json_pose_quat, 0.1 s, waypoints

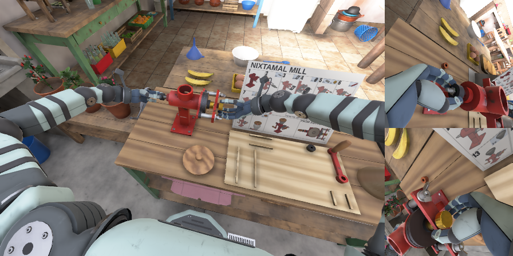R 552 -2 171, 0 100 -1, 19 -1 -98, 44, tips 12 11 105, 18 68 105, 3 68 105, -10 68 102. L 549 252 169, 0 -100 -1, -77 -1 64, 21, tips 12 -21 104, 20 -55 105, 5 -54 105, -9 -36 46. Base. Camera 125 18 606, 56 13 -82, 23 -97 0
{"right": {"position": [0.552, -0.002, 0.171], "rotation": [0.702, -0.706, -0.067, -0.068], "gripper": 0.044, "thumb": [0.012, 0.011, 0.105], "index": [0.018, 0.068, 0.105], "middle": [0.003, 0.068, 0.105], "ring": [-0.010, 0.068, 0.102]}, "left": {"position": [0.549, 0.252, 0.169], "rotation": [0.636, 0.644, -0.301, 0.300], "gripper": 0.021, "thumb": [0.012, -0.021, 0.104], "index": [0.020, -0.055, 0.105], "middle": [0.005, -0.054, 0.105], "ring": [-0.009, -0.036, 0.046]}, "base": [0.000, 0.000, 0.000]}

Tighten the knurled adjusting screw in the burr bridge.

{"right": {"position": [0.552, -0.002, 0.170], "gripper": 0.045, "thumb": [0.013, 0.011, 0.105], "index": [0.017, 0.068, 0.105]}, "left": {"position": [0.549, 0.241, 0.168], "rotation": [0.637, 0.644, -0.300, 0.299], "gripper": 0.006, "thumb": [0.015, -0.038, 0.099], "index": [0.019, -0.046, 0.102], "middle": [0.005, -0.047, 0.102], "ring": [-0.009, -0.035, 0.047]}}
